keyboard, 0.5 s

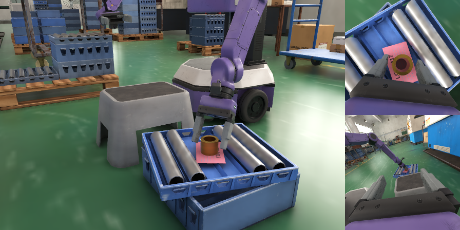R -236 27 1289, 48 7 -88, -88 8 -47, 94. L 99 337 702, -26 86 -43, -85 0 52, 74. Camera 496, 0 34 94, 100 1 0

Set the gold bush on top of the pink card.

L> d21 r74 w35
